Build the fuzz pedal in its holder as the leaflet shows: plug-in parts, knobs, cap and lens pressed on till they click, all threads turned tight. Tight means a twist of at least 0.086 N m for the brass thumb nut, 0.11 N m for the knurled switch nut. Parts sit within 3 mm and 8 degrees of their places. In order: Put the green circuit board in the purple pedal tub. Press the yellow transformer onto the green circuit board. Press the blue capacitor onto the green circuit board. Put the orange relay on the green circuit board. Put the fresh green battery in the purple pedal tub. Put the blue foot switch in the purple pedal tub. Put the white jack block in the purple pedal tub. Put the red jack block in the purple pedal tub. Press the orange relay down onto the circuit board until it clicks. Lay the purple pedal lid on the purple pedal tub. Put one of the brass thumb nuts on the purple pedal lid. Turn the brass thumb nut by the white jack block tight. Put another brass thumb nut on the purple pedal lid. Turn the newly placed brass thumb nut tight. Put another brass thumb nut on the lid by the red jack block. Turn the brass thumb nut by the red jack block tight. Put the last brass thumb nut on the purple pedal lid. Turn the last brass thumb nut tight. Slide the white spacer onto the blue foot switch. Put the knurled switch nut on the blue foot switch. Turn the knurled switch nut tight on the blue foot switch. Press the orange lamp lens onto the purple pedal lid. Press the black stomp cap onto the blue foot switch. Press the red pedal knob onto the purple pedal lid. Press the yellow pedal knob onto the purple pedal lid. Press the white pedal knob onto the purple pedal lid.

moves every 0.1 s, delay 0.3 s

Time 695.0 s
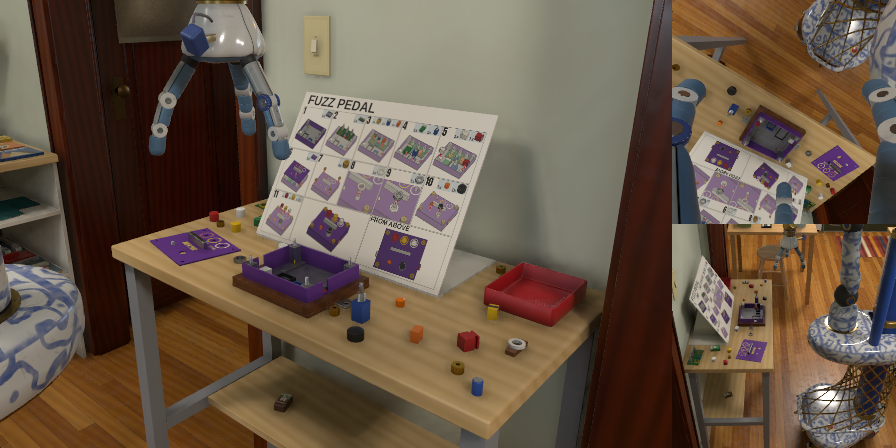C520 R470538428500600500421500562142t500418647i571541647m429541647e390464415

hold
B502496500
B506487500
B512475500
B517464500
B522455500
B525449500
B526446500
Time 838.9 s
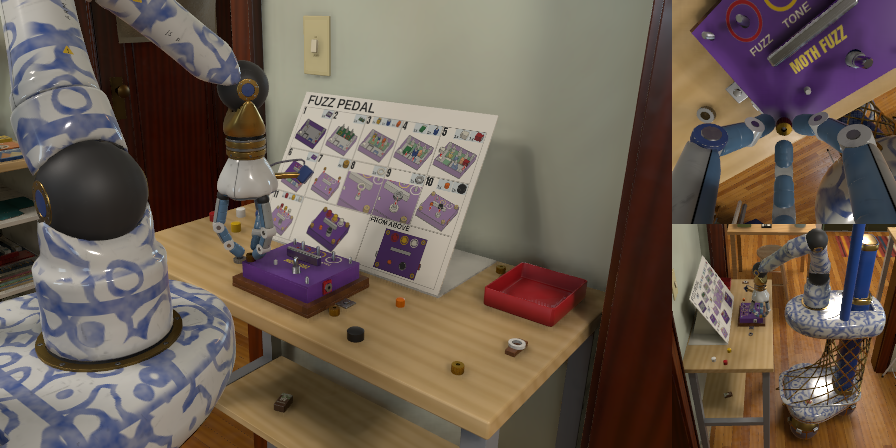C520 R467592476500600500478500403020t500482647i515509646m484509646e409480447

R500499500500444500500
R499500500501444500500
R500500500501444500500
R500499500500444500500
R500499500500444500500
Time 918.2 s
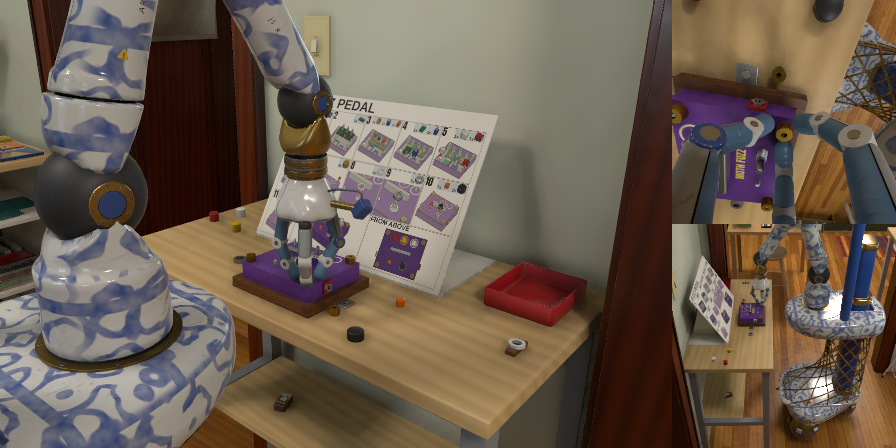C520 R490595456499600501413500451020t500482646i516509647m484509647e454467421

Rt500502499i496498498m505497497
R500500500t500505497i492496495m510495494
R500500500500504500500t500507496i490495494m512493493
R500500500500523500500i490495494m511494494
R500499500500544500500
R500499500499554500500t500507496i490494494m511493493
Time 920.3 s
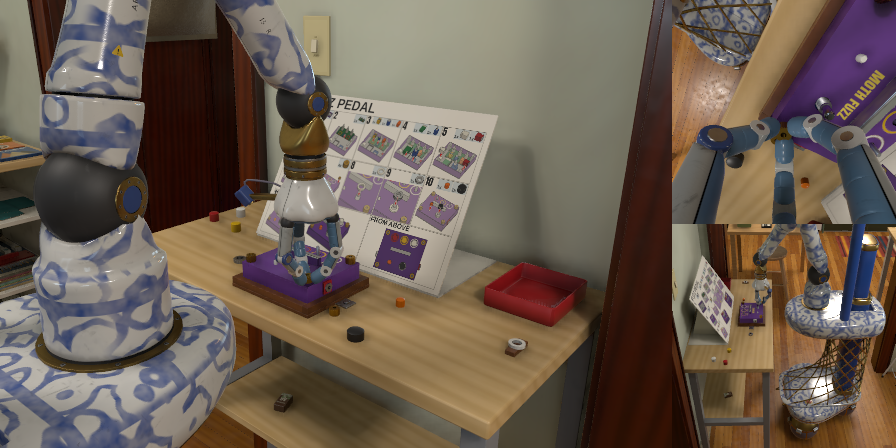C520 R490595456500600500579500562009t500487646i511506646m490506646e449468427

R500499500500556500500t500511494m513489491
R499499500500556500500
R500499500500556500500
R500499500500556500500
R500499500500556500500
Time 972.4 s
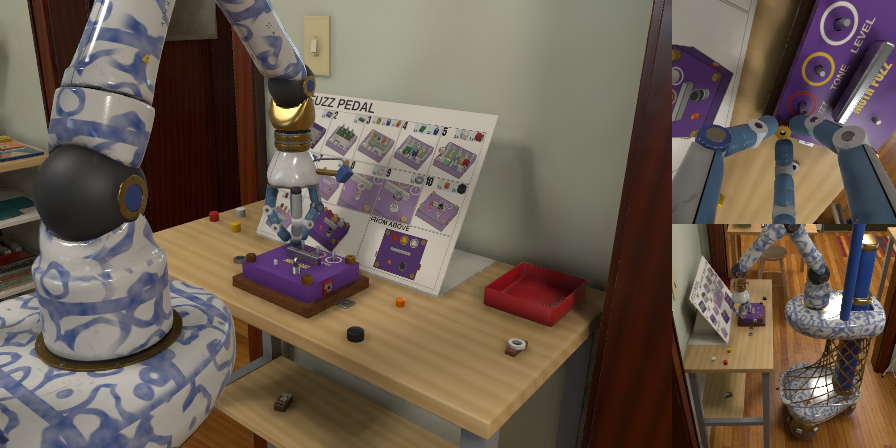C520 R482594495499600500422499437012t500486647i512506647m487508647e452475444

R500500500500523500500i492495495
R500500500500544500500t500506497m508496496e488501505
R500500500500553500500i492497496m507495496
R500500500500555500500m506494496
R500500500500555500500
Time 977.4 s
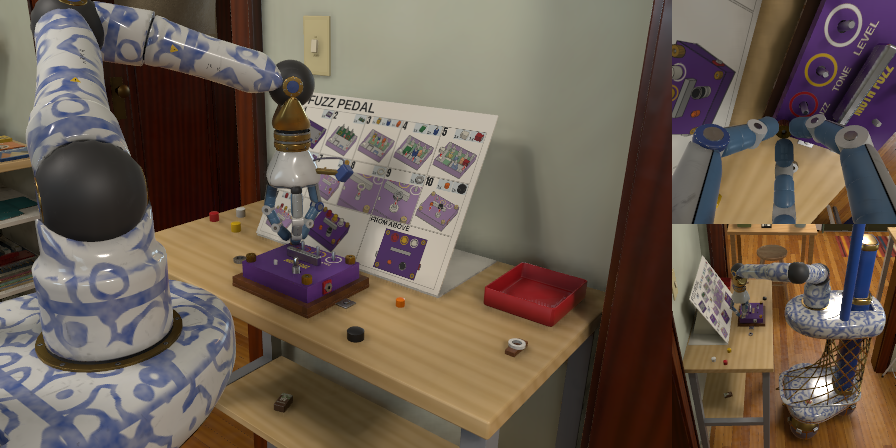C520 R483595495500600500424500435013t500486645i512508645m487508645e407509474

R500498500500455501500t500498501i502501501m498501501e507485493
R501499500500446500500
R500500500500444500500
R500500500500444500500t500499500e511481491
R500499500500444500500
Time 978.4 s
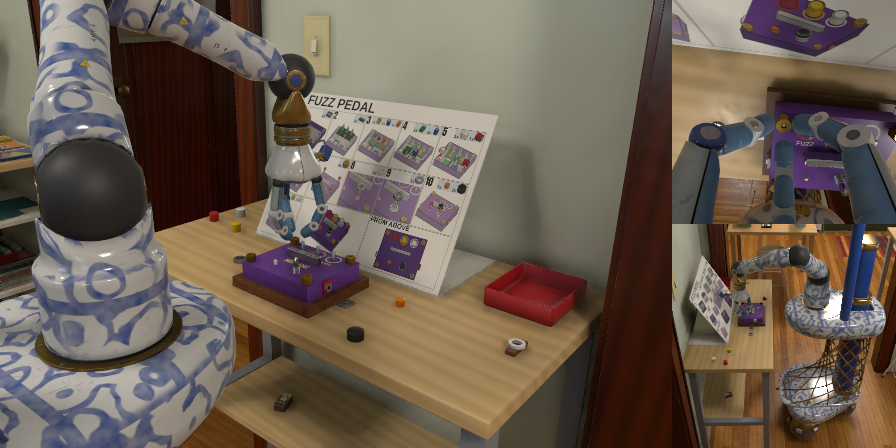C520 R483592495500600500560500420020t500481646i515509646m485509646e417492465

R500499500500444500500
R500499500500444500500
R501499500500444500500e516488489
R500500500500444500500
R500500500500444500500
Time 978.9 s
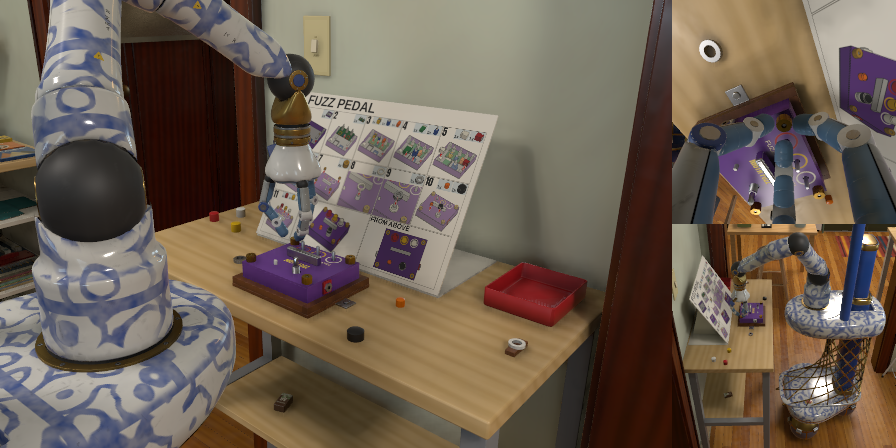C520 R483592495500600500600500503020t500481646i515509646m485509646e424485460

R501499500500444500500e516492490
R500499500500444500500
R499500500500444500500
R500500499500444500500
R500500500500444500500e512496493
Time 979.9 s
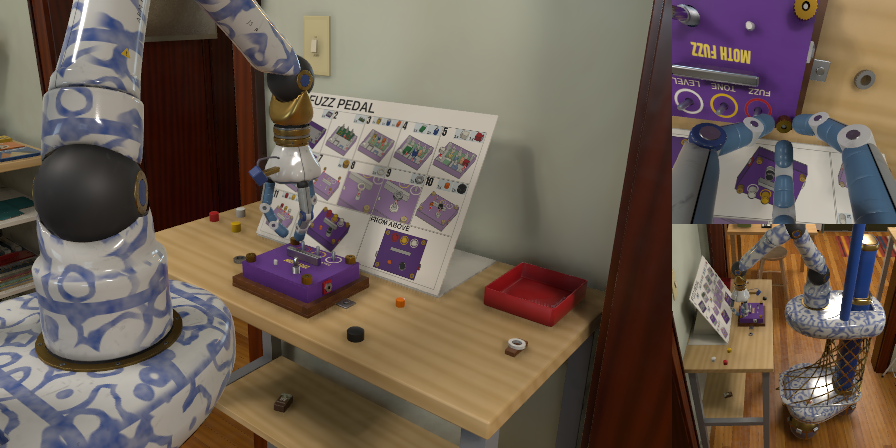C520 R482592495500600501445499583020t500481646i515509646m485509646e441476449

R500500500500444500500
R500501500500448499500
R500505499500468500500
R500509499500489500500
R500508500
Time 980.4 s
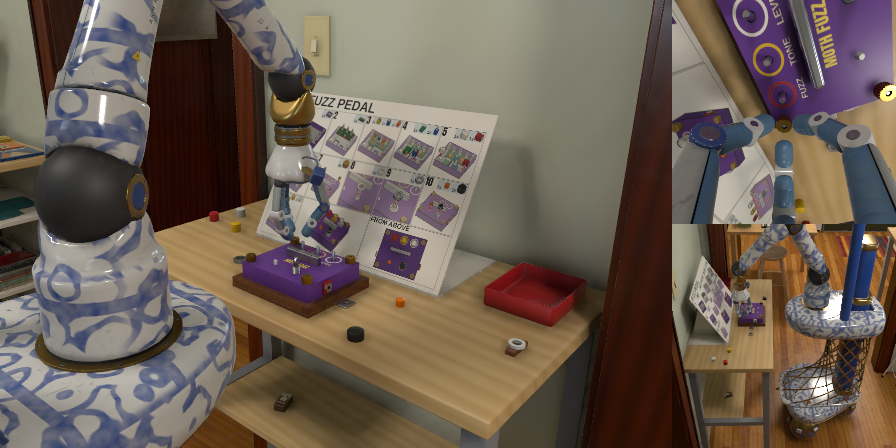C520 R482592495499600501401499483020t500481646i515509646m485509646e448475445

hold
hold
hold
Rt500504500i496498500m504498500
hold
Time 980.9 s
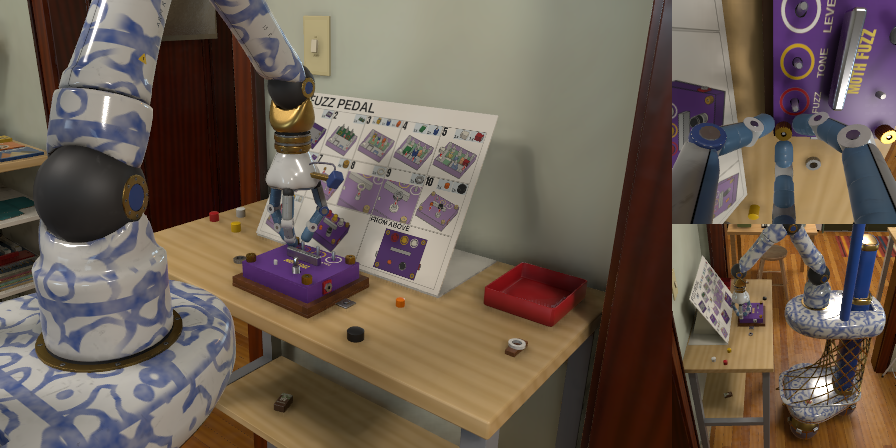C520 R482595495499600500406500465020t500481646i515509646m485509646e449476446

Rt500505500i496497500m504498500
Ri499499500m501499500
Rt500504498i494496496m507496496
Rt500509495i487493492m514492492
Rt500512493i484491490m517490489
hold
Rm517491489
hold
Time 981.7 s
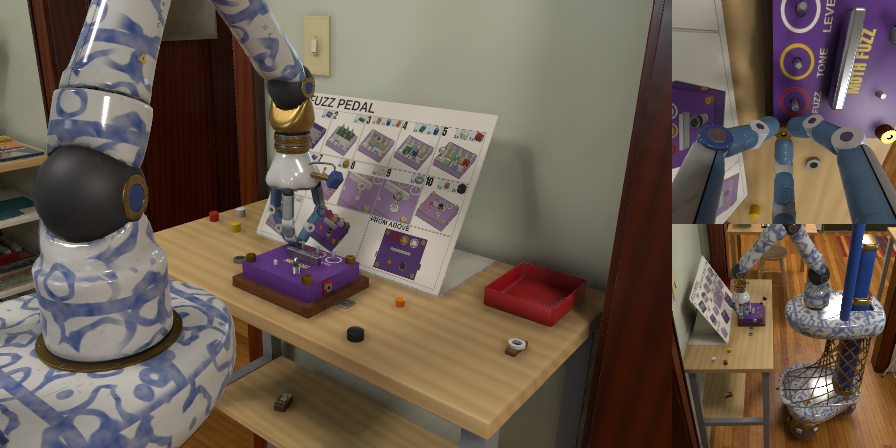C520 R482595495499600501406500465009t500487645i510506645m489506646e449476446

R500499500500512500500
R500499500500534500500
R500499500500549500500t500512494i483492490m517490489e488501506
R500499500500554500500t500513493i480492488m519487487
R500499500500554500500t500515491i478491485m520485484
R500499500500554500500t500516490i476491484m521485483
R500499500500555500500m521485484e485504508
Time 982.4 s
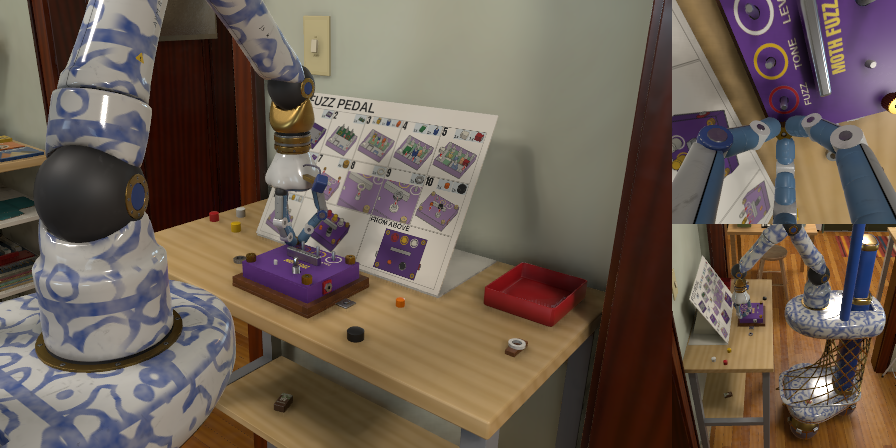C520 R482595495500600501402500518009t500488645i511504645m490508646e445476448

R500498500500555500500t500516491
R500498500500554500500
R501499500500554500500
R501499500500554500500i476493485m521484484e484506510
R501498500500554500500
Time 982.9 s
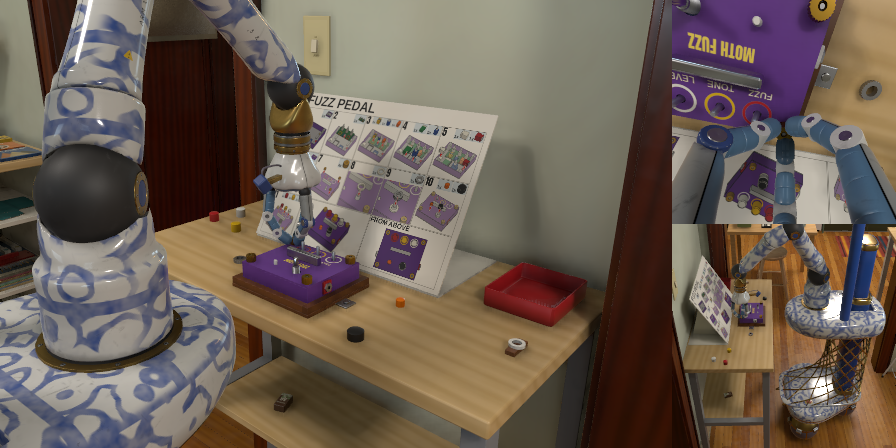C520 R482595495500600500455500589008t500488645i511504645m490507645e440478451

R500498499500555500500
R501499499500555500500e483509510
R501499499500542500500
R500498500500520500500i474495484m519482484
Rt500510495i479500490m512484490
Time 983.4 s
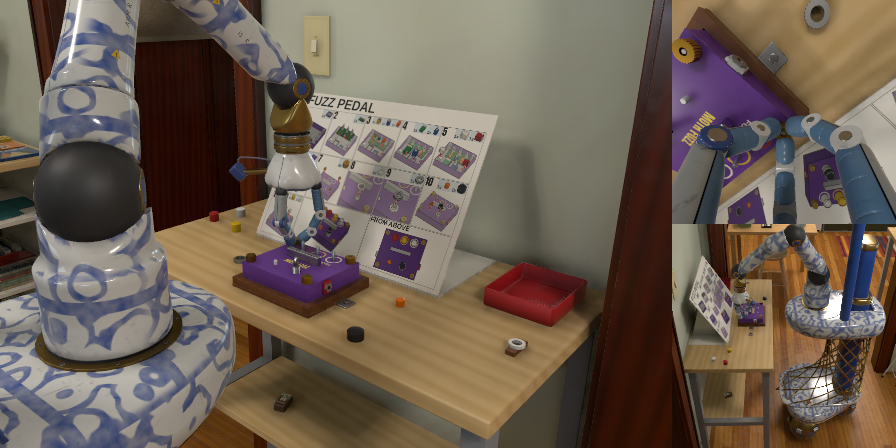C520 R482595495500600500562500579008t500488645i511504645m490508645e430483458

Rt500512493i477500488m513482488
Rt500514492i475498486m516481486
Rt500516491i474495484m518480484
hold
R499498499i479489485
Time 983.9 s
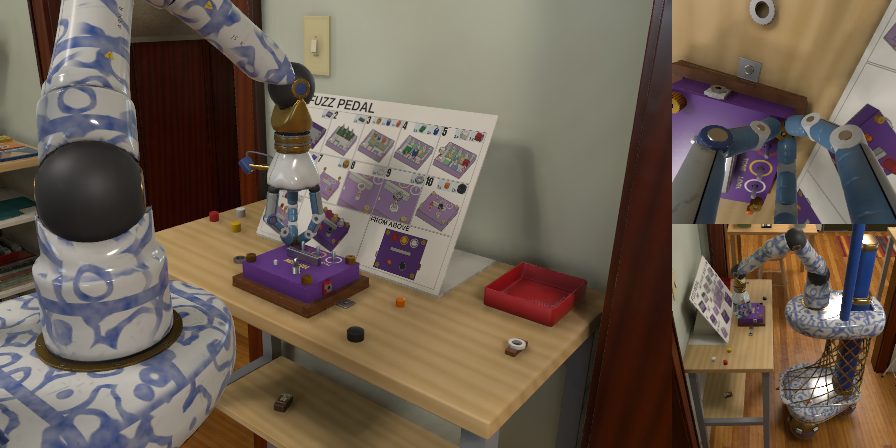C520 R483595495500600500581500559008t500488645i511505645m491508646e428484459

Rt500517490i481488486
hold
Rt500511493i486485487m518491487
hold
Ri485485487m519491486
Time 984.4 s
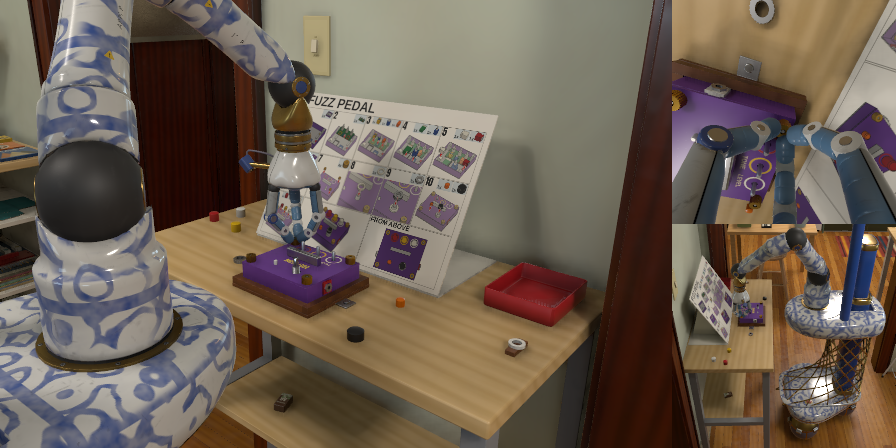C520 R483594495500600500581500559002t500492643i504509643m492503644e428483458

Rt500507496i490490492m513494491
Rt500498501i501497499m502501499
Rt500491503i510502502m493506502
R499502499t500489504i511502503m491506503
R499502499t500488504i511502503m491506503
Rt500491503i506499502m496503502
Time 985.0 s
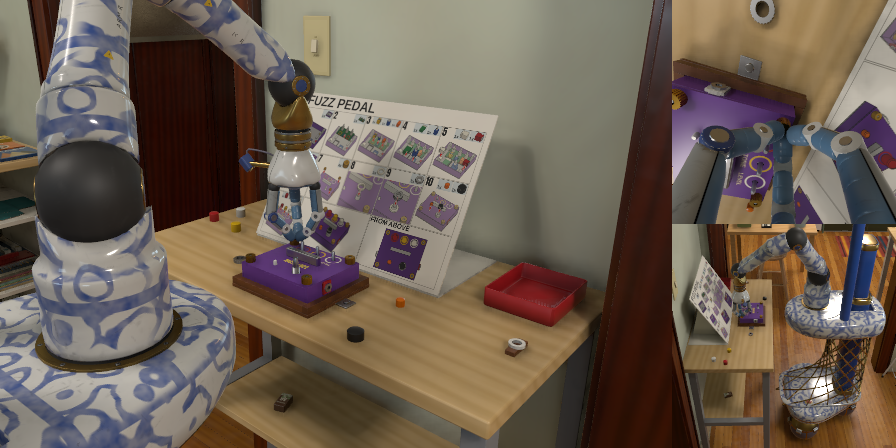C520 R483594495500600500581500559004t500491643i506509643m491504644e428483458

R500499500t500499501i502499501m499501501
R500498500t500502500
hold
hold
hold
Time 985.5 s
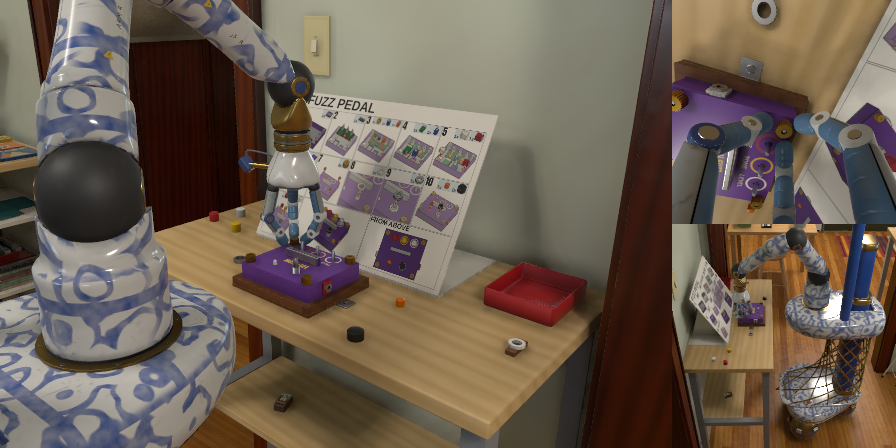C520 R482594495500600500581500559023t500480647i516510647m484510647e428483458

hold
hold
R500501500
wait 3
R500495500
R500491500500496500500
R500493500500476500500
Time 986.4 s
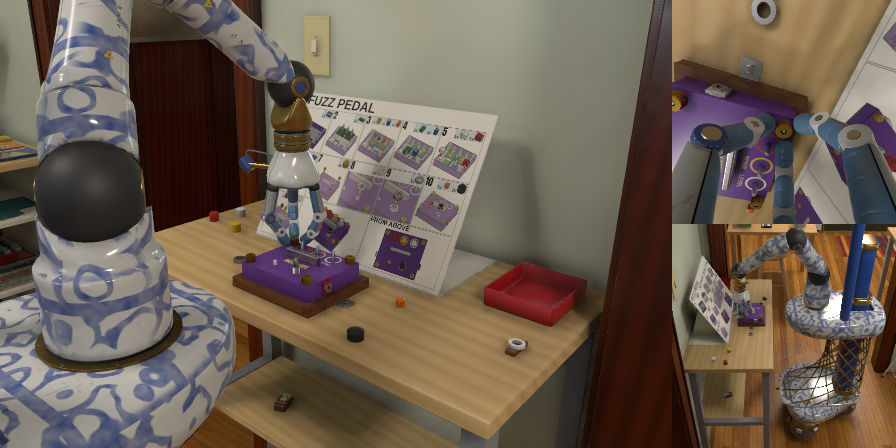C520 R483595495500600500581500559022t500481647i516510647m484510647e428483458

R500498500500455500500
R501500500500444500500e514492490
R500500500500446500500
R500505500500466500500
R500510500
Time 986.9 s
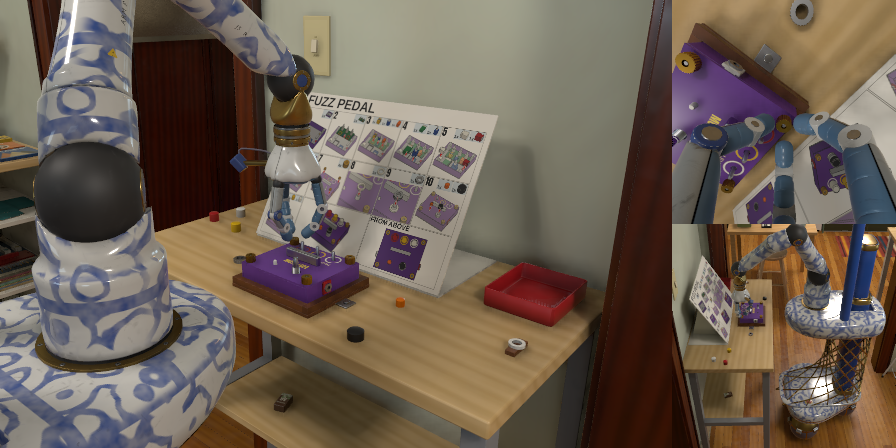C520 R483592495500600500536500593022t500481647i516510647m484510647e433479454

R500508500
hold
hold
hold
Rt500504500i497498500m503498500
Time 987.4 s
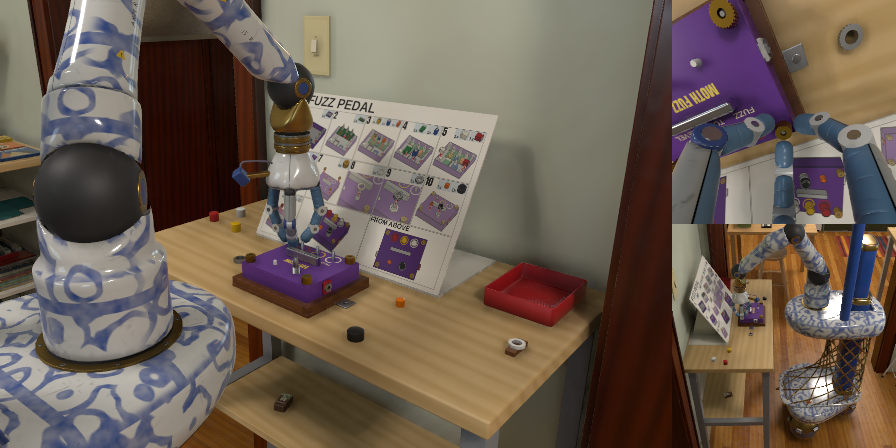C520 R482595495500600500507500600022t500482647i516510647m484510647e436480454

Rt500506500i495497500m505497500
Rt500506500m505497500
Rt500503499i497498498m504497498
Rt500509495i489493493m511493493
Rt500514492i483490489m517490489
Rt500512493i485491491m515492491
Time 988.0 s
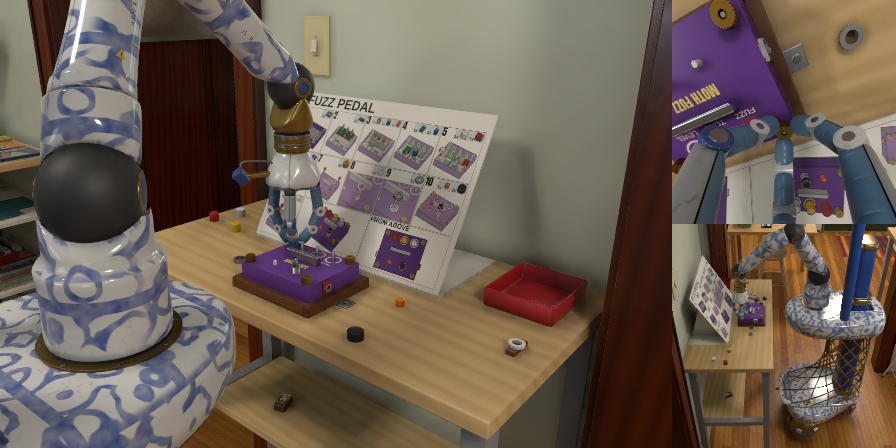C520 R482595495500600500507500600013t500486647i513508647m487507647e436480454

Rt500510495i487492493m512493493
R500499500500502500500t500511494i487491492m512492492
R500499500500514500500m513491492
R500499500500527500500
R500499500500534500500e488505507
R500499500500532500500t500512493i484492491m513490491
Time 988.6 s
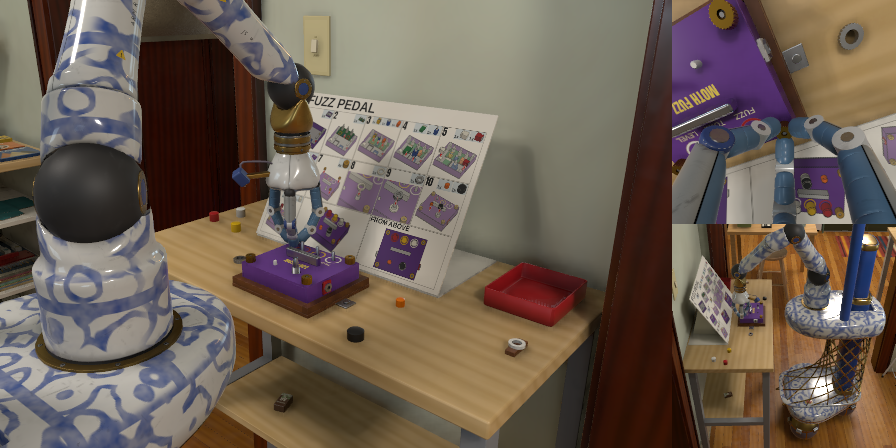C520 R482595495500600500509500600009t500488646i511507646m490507646e436480454

R499499501500520500500t500511494i484494491m511490492
Rt500513493i482495490
Rt500515492i479494488m513488490
Rt500517491i477493486m515486488
R500499500500503500500t500517490i476493485m516485487
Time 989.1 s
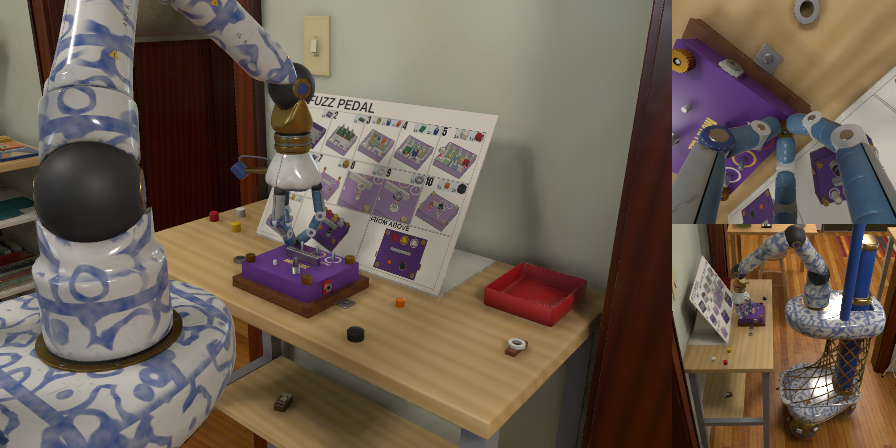C520 R483595495500600500556500583009t500487646i513504646m491507645e431482457

R500499500500519500500
R500499501500533500500
R500499501500525499500
R501499500500510499500t501517490i475496486m516482486
Ri475497486m516480485
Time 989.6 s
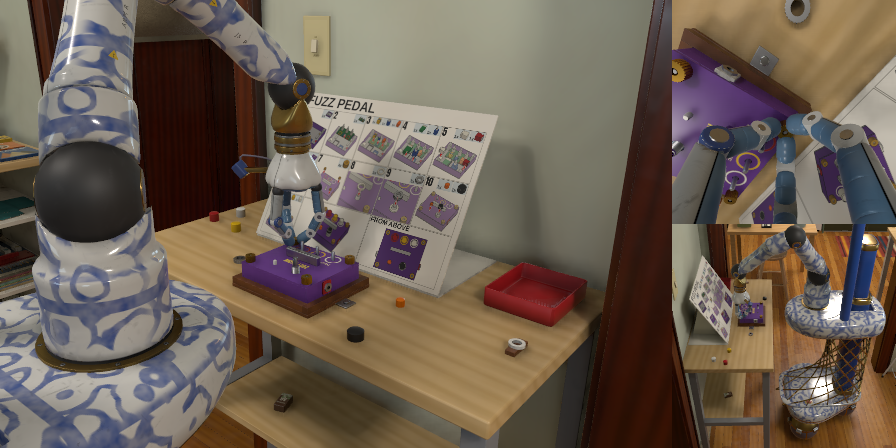C520 R482595495500600500571501571008t500488646i512503645m492508645e429483458

Rt501517490i474498486m516479485
Rt501513493i481495490m515487490
Rt500505498i493499497m504494497
R500498500t500499500i500501500m499500500
Rt500499500i501501500m499500500
Rt500499499i501501499m498500499
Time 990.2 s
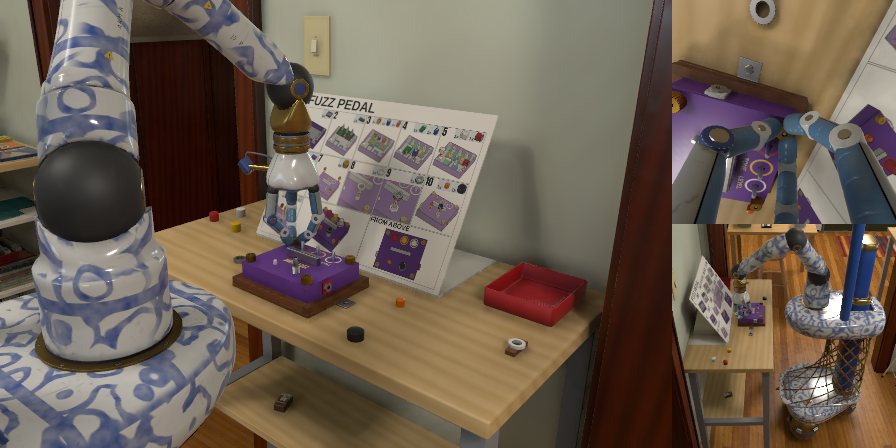C520 R483595495500600500581500559009t500488646i513501645m492509646e428483458

Rt500498499i501502499m498501499
hold
Ri501501500
hold
R500499499t500499501i501503501m497499501
Rt500498501i501504501
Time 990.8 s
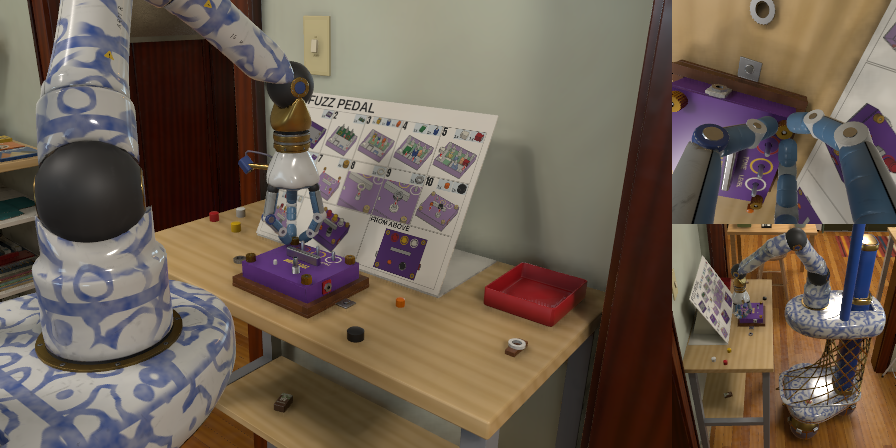C520 R483595495500600500581500559015t500484645i515503645m489511645e428483458

R500499500t500498501i500504501m497499501
Ri500503501m498499501
hold
Rt500499500m499500500
R500499500t500498500i502502500m498501500
R500494500
R500488500
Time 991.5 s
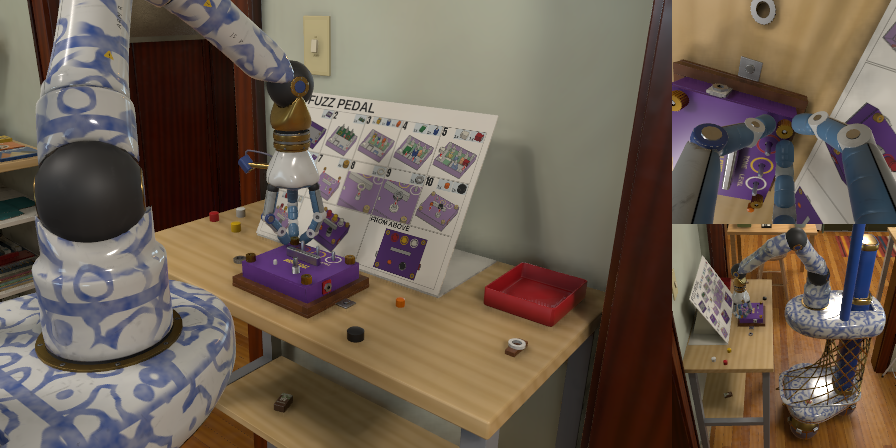C520 R483595495500600500581500559020t500482646i516509646m485509647e428483458

R500488500m499500500e497496495
R500491500e497498497
R500495500e499499498
Re500500499
hold
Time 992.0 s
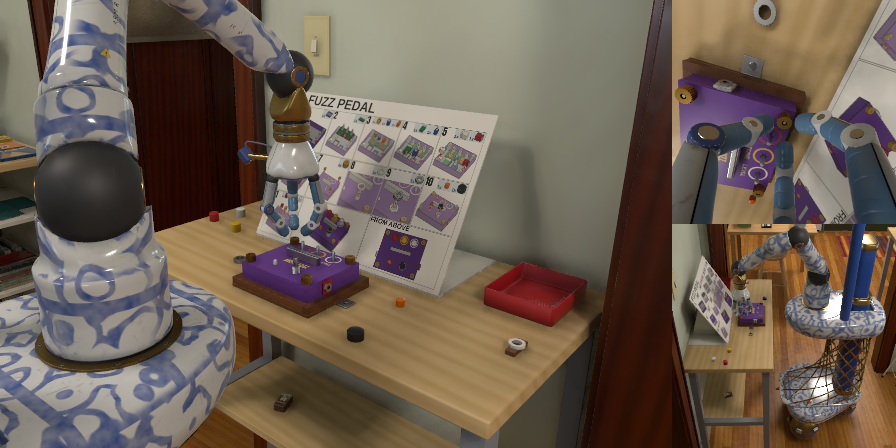C520 R483590495500600500581500559024t500481646i518510646m483510647e428482456

hold
Rt500499500
Rt500491503i507504503m492504503
Rt500474506i525514506m475514506
Rt500455504i542524503m459524503
Rt500450497i544525497m456525497
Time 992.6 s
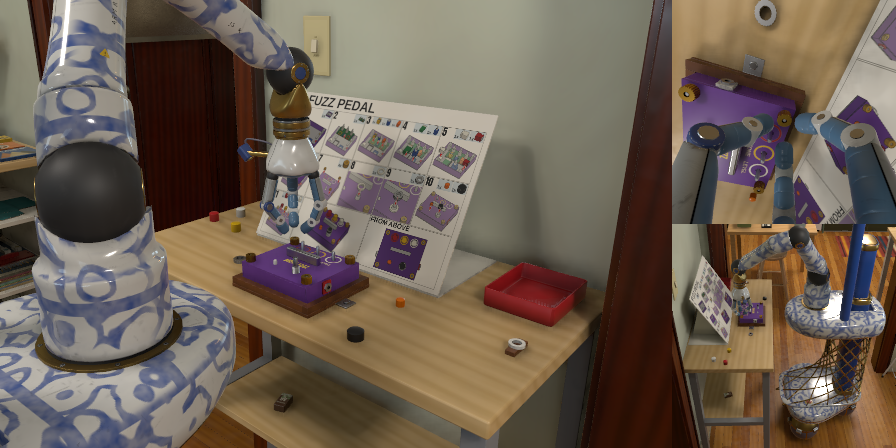C520 R483590495500600500581500559028t500478647i519511647m481511647e427481456

Rt500467495i530518494m469518494
Rt500482495i515509495
Rt500492498
Rt500496499
Rt500499500
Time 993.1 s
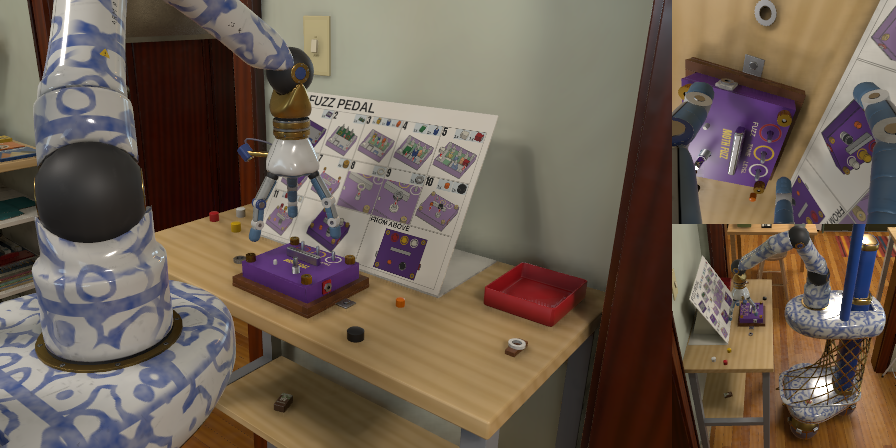C520 R483590495500600500581500559140t500422648i567539648m432539648e427481456

R500499499t500505500i498499500m502499500
R502498498t500510500i493496500m507496500
R504496497t500512500i490494500m510494500
R506495495t500510500i491494500m509495500
R507496493t500508500i491495500m509495500
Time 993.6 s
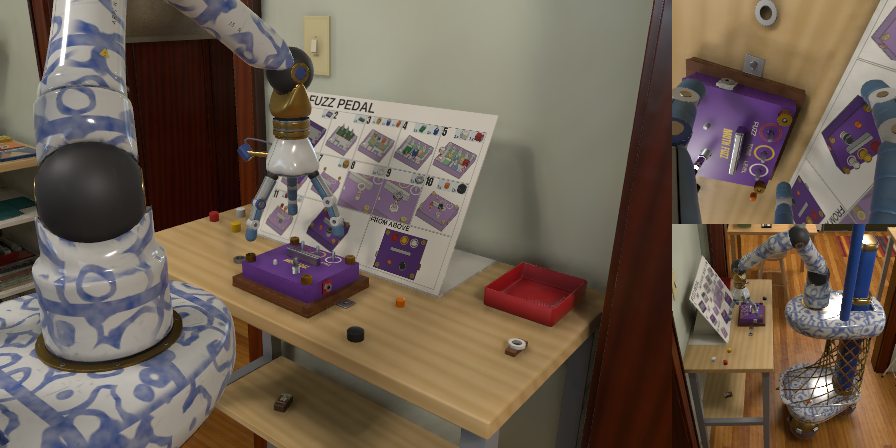C520 R483589495500600500581500559140t500422647i567539647m432539647e427481455

R510497491t500506500i491495500m509495500
R512497489t500505500i491495500m509495500
R515497487t500506500i491495500m509495500
R518497484t500507500i491495500m509495500
R520497482500501500500t500508500i490495500m509495500e510498499
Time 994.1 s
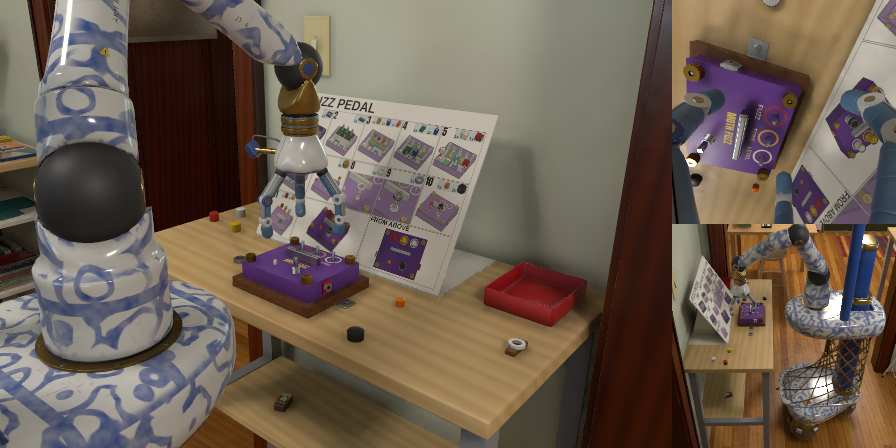C520 R487587491500600500581500559110t500435647i554531647m446531647e429480454

R521497481t500508499i490494498m510495499e511499500
R522498481t500508499i490494494m510494495e512500500
R522499481t500508500i490494490m510494491
R522499481t500509500i489494488m510494487
R521499481t500511494i490494492m510494491
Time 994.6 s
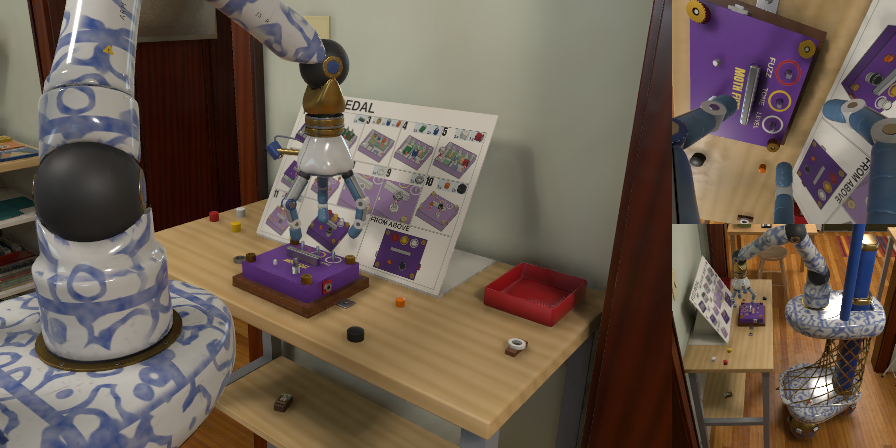C520 R497586482500600500581500558080t500447647i539523646m460523646e435479453

R521500481t500512490i491495496m509494495
R522500480500501500500t500512487i498499498m503498498
R522500480t500511492i496498499m504498499
R522500481t500508496e514504502
R522501481t500506499e514505503
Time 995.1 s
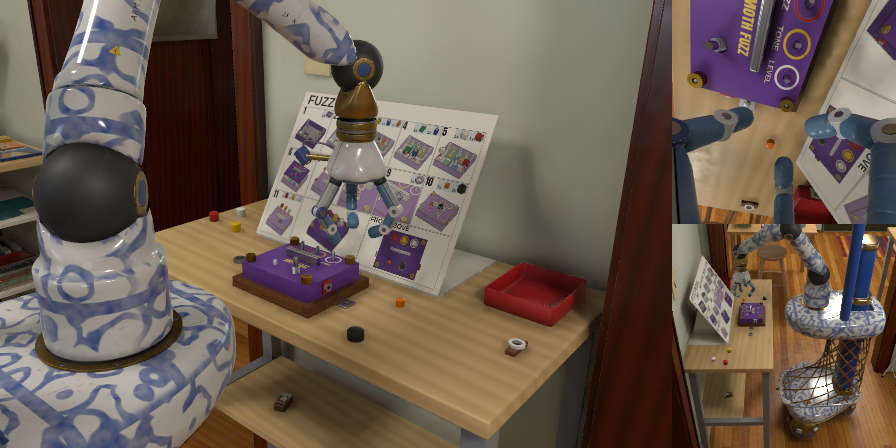C520 R511586471500600500582500558043t500466637i523513633m476513633e445479452

R522501481t500500502i499499500
R522501481t500497501i494496497m507496497
R521502481t500502499i500500501m501500500
R521502481i501501501
R522502480
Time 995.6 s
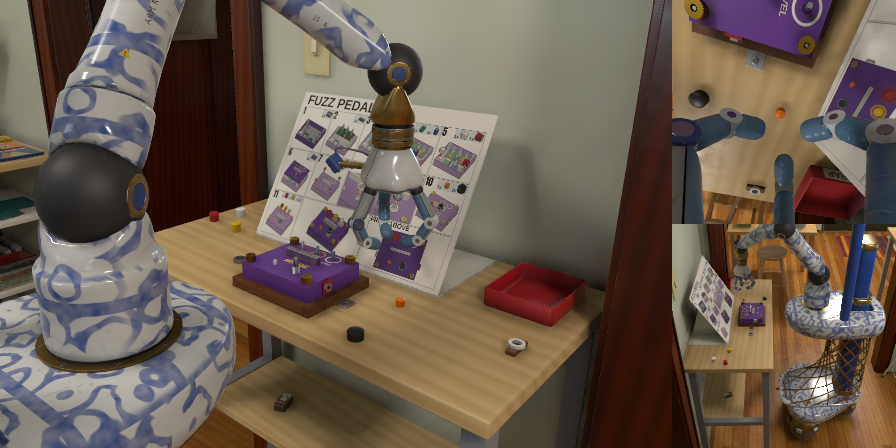C520 R523586461500600500582500557033t500472634i519511632m480512632e454481452

R522502480500501499500
R522502481
R521503481e519508501
R521504481
R521505481
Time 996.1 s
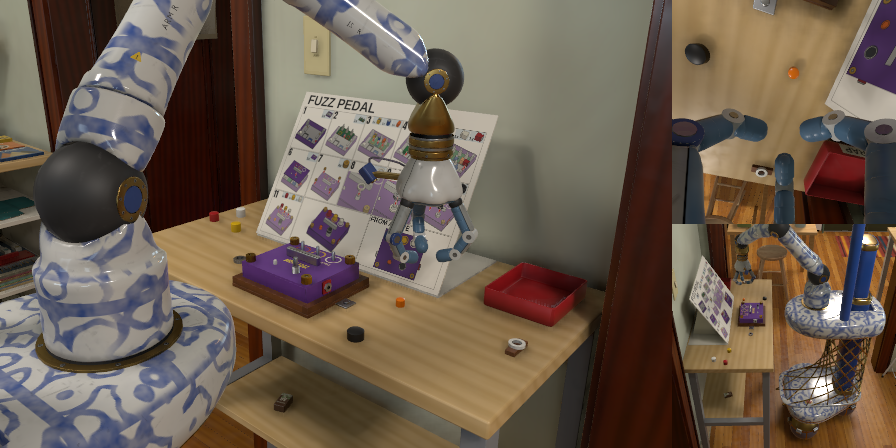C520 R535588450500600500582500557032t500476632i520512633m480512632e464484451

R521504481
R522505481500501500500
R521506481
R521507481
R520508482
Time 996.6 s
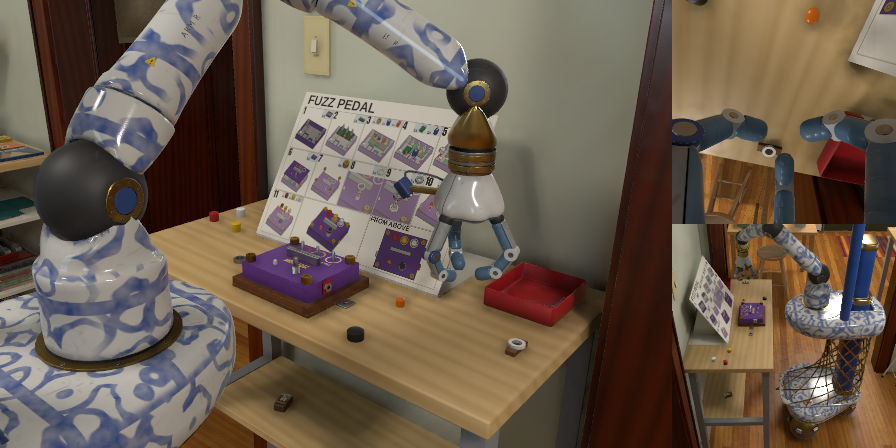C520 R545590441500600500583500557032t500476632i520512633m480512632e473487450

R518509484e517513497
R516509486
R513509489
R509509491
R507509494
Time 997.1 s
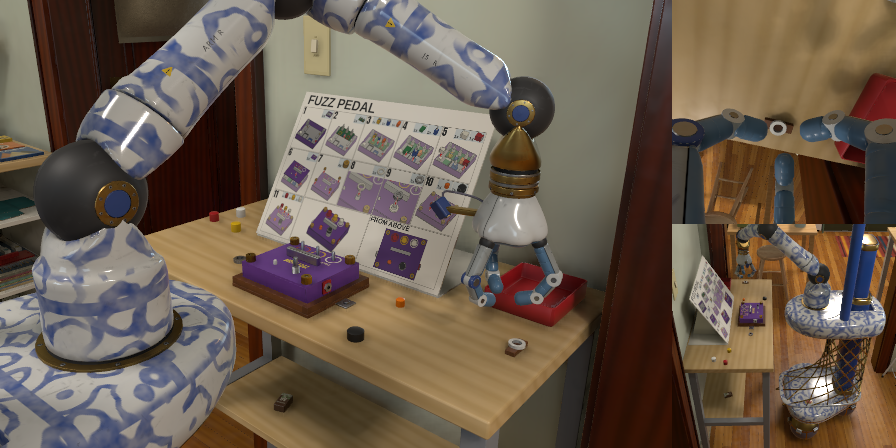C520 R556595432500600501583500556032t500476632i520512633m480512632e485494448

R505508496
R503507497
R501506498
R500504500
hold
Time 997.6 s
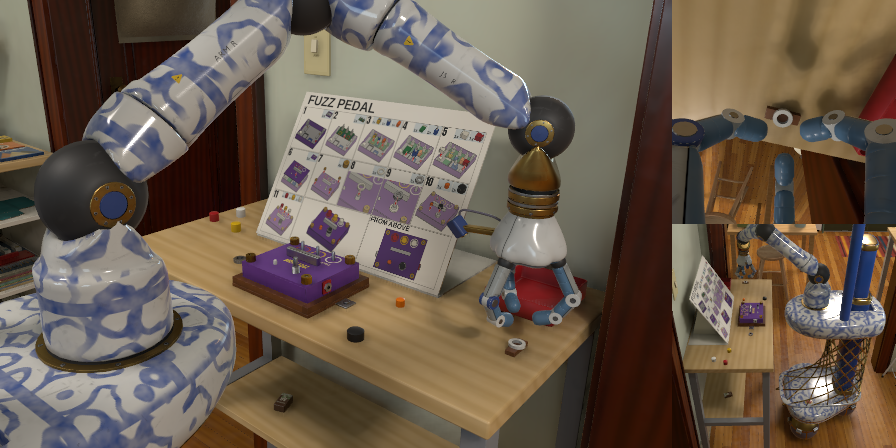C520 R560599428500600501583500556032t500476632i520512633m480512632e490498446

R500500500
hold
R500501500
R499506500
R499512500
R500514500
R500512499
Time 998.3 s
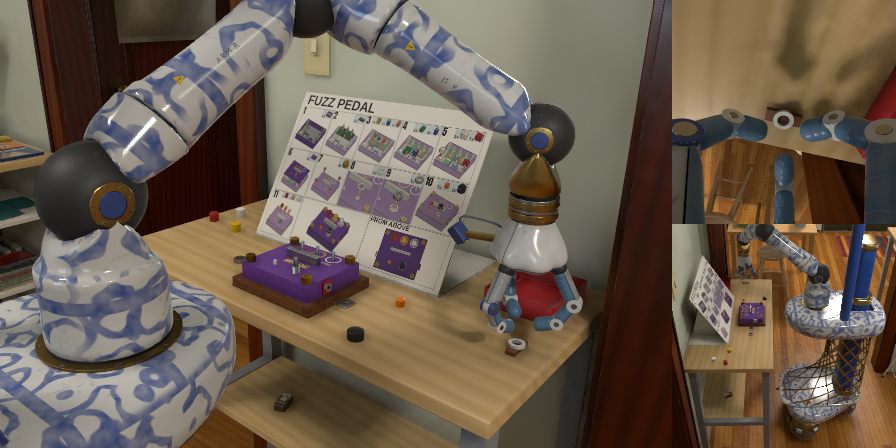C520 R561601428500600501583500556032t500476632i520512633m480512632e491499446

R500509499
R500507500
hold
hold
hold
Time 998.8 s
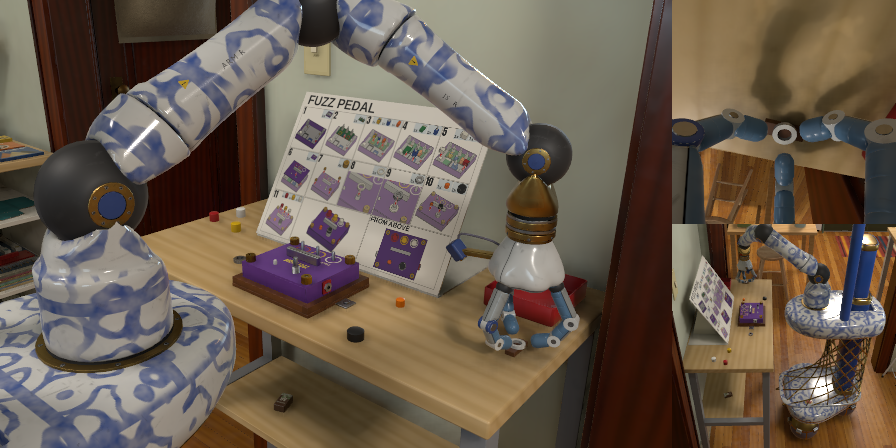C520 R560608427500600501583500556032t500476632i520512633m480512632e494502446

Rt500505500i496497500m504497500
hold
Ri496497500m504497500
Rt500503500i495497500m504498500
Rt500503500i495498500m504498500
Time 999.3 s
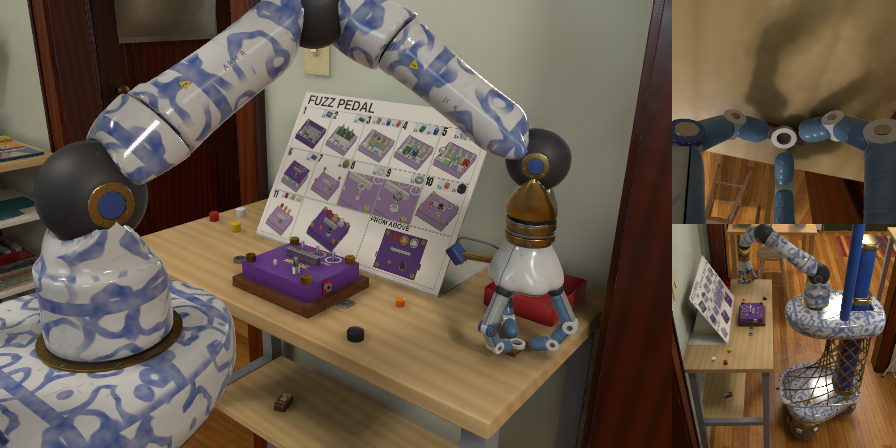C520 R560608427500600501583500556027t500478632i519511633m481511632e494502446

Rt500503500i495497500m504498500
Rt500504500i495497500m504497500
Rt500500499i498499499m501499499
Rt500502498i496498496m504498497
Rt500503497i495497495m505497495
